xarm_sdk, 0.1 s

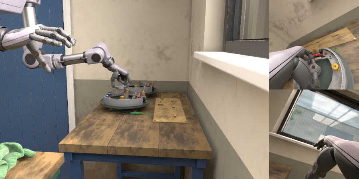R 381 -256 310, 70 26 -67, 71 -17 68, 96, tips 15 -12 123, 26 105 124, 5 106 125, -16 106 122, -40 102 103. L 462 314 110, 0 0 -100, -88 -47 0, 12, tips 16 -27 108, 22 -63 109, 5 -45 63, -12 -43 56, -28 -40 51. Base. Camera 670 -926 346, -11 98 -19, 99 11 0
right.set_servo_cartesian([380.9, -255.8, 310.0, 134.4, -17.8, 93.9])
right.set_gripper_position(850)
right.move_thumb(15.0, -12.1, 123.1)
right.move_index(25.9, 105.4, 124.4)
right.move_middle(5.0, 106.3, 125.3)
right.move_ring(-16.1, 106.2, 121.7)
right.move_little(-39.7, 102.0, 103.2)
left.set_servo_cartesian([461.6, 314.4, 109.9, 180.0, -0.2, -61.9])
left.set_gripper_position(107)
left.move_thumb(15.7, -26.8, 108.0)
left.move_index(22.3, -62.8, 109.4)
left.move_middle(5.0, -44.9, 62.5)
left.move_ring(-11.8, -43.1, 55.7)
left.move_little(-27.6, -39.7, 50.8)
base.move(0.0, 0.0, 0.0)

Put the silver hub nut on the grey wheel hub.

right.set_servo_cartesian([380.8, -255.7, 310.0, 134.4, -17.8, 93.9])
left.set_servo_cartesian([467.2, 331.6, 113.9, 180.0, -0.2, -60.4])
left.set_gripper_position(0)
left.move_thumb(16.8, -32.8, 106.0)
left.move_index(21.3, -55.8, 106.2)
left.move_middle(5.0, -44.1, 63.0)
left.move_ring(-11.6, -42.5, 56.0)
left.move_little(-27.4, -39.8, 50.8)
base.move(-0.3, 0.0, 0.0)
